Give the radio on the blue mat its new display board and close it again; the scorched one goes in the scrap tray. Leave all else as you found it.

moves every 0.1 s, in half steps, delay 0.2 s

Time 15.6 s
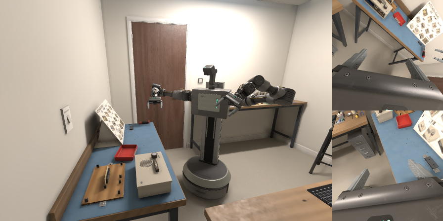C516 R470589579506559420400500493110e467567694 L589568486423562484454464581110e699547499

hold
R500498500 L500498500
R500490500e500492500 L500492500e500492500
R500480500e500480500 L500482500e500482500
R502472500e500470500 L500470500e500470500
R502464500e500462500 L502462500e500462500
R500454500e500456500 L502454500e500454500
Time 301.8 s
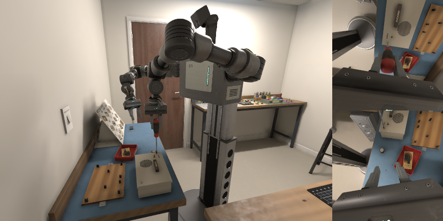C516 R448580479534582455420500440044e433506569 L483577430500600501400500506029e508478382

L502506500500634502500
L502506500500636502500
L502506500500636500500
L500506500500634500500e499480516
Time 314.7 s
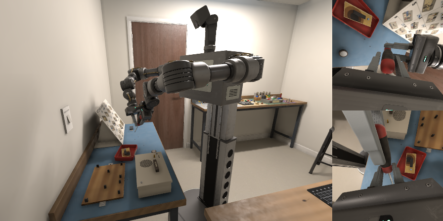C516 R452589473534583456420500440025e431511563 L456579469461575553472435571046e507508378

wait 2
R496508506 L506492494
R489518518502506498500 L511482488
R486526539515528489500 L513474483
R485526559529554477500 L513474483
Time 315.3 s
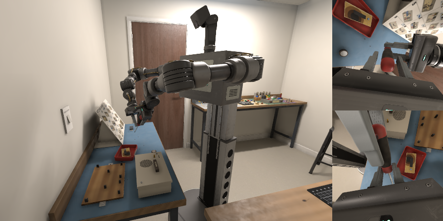C516 R451591475534583456420501440025e432512564 L456578468461575553472435571052e508507376

R486528579541580468500 L515476483
R488526590548594464500e522492549 L513478485
R488524592548600464500e524492549 L511482488
R486522589545598468500e524494545 L506486490
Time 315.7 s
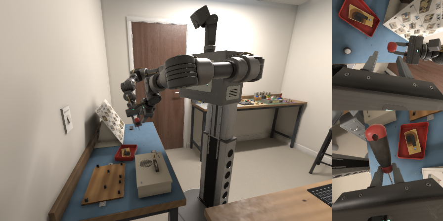C516 R449596486531586460405523478025e434513570 L459574465461575553472435571052e509504373

R489520576539588474500e520494537 L504492494
R491518564533574479500 L502494496
R491516556529564483500
R492514552527562485500
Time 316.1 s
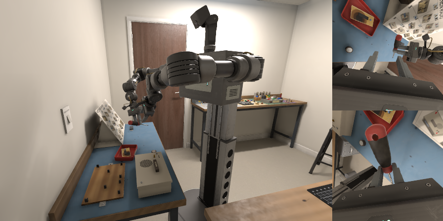C516 R446600503526591468420539545025e439511579 L460571464461575553472435571052e510502371

R489516562529576487500
R489520576533594485500 L502500500
R486522589533608485500
R484524593533614485500
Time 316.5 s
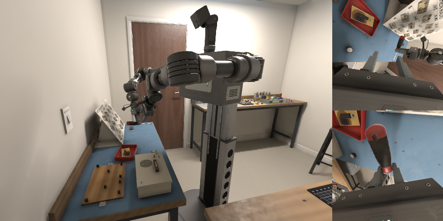C516 R444603514522594475456533583025e442511584 L460571463461575553472435571052e511502371

R486524593531616487500
R486524593529620489500
R484524593524620493500
R484524591522618495500
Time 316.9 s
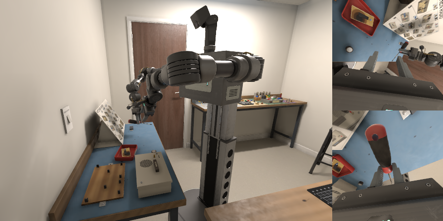C516 R441608532514597481531514594025e449510594 L460571463461575553472435571052e511502371

R486522587518612497500
R489518578514602501500
R489514566510584502500
R492512552506570502500
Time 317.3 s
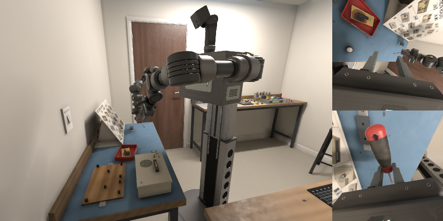C516 R438613552503599489593501537025e459508603 L460571463461575553472435571052e511502371

R492514552502572502500
R489516558500580502500
R487518573498596504500
R486520583496608506500
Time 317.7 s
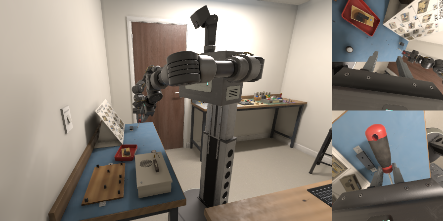C516 R436616561498600491600502493025e462506606 L460571463461575553472435571052e511502371

R486520589494616508500
R486520585492612508500
R487520573490600508500
R489522560490580508500
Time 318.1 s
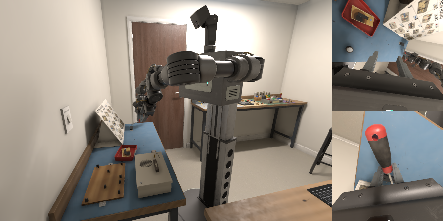C516 R433621580487599494562503422025e469503611 L460571463461575553472435571052e511502371

R492528538494552506500
R497536522496528502500
R500534506
R502528502500504500500
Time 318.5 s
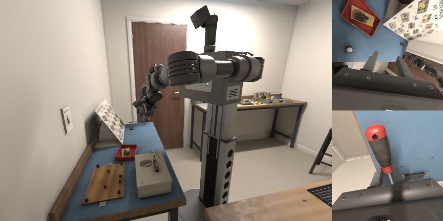C516 R431625588481598495527500404025e470502611 L460571463461575553472435571052e511502371

R500514498
hold
hold
hold
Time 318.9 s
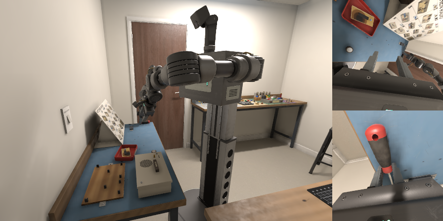C516 R431630589481598495524500403025e467506609 L460571463461575553472435571052e511502371

hold
R500498500500498500515
hold
R502498500500500500500
R502500500
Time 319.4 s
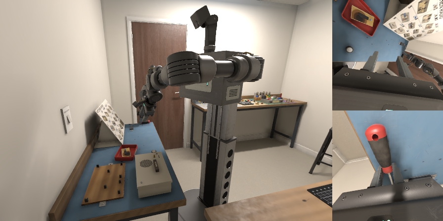C516 R431630589481598495525500403032e467506610 L460571463461575553472435571052e511502371

hold
hold
hold
R500486498 L504512498494500502496
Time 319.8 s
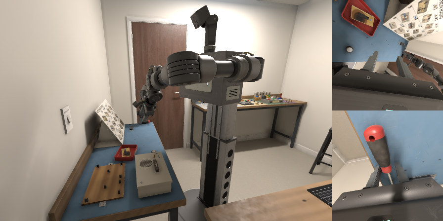C516 R431630589481598495525500403040e467506610 L460571463461575553472435571052e511502371

R500470498 L510528496488502505500
R500452500 L518554493476506509500
R502444500 L525578489465508512500
R500442500 L533598487457510516500
R500448500 L535608488453512518500e467528569
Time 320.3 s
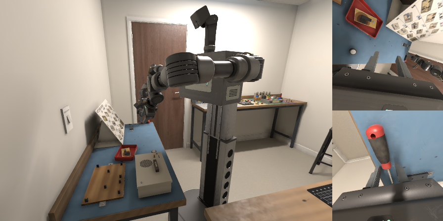C516 R431624589481598495525500403040e472501612 L462578462459579545476443578048e508504375

R498458500 L535610486451512520500
R500466500 L533610483449510520500e472560589
R500478500 L531598485453510516500e487588571
R500486498 L527584489459508514500e499600556
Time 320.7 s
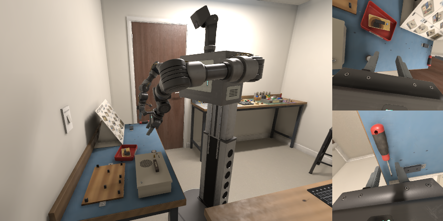C516 R431615589481598495525500403040e476497615 L468597460453584526487464593048e503509386

R500492498 L523570489467506513500e510596542
L518556491473506511500e514580535
L512536495482504507500e513558521
L508522496488502503500e511540513
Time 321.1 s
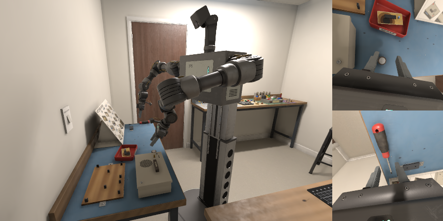C516 R431611589481598495525500403040e477495615 L474615457444583504496493600048e503530399

L504510498
hold
hold
hold
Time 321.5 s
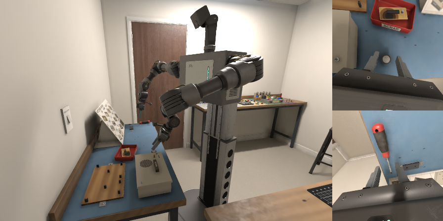C516 R431611589481598495525500403040e477495615 L475619457442582499498500600048e505535400

hold
L502518500e510522490
L502536500e521542483
L502540498e523542483
L500530498e519532487
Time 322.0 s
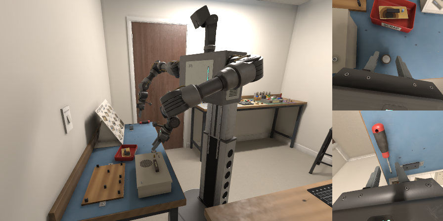C516 R431612589481598495525500403040e477495615 L475622457442582499498500600048e505536400

L500526498e517526487
L500526498e512520491
L502518500
hold
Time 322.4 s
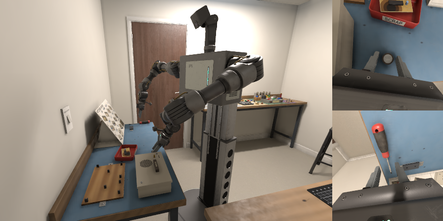C516 R431611589481598495525500403040e477495615 L475628457443582499498500600048e509544397

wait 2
L500500500500500500460
L500500500500500500460
L500500500500500500460
L500500500500500500465
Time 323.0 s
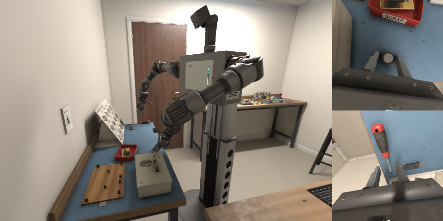C516 R431611589481598495525500403040e477495615 L475630457442582499498500600042e510545397

hold
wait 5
L500490500
L500480498
L500464494
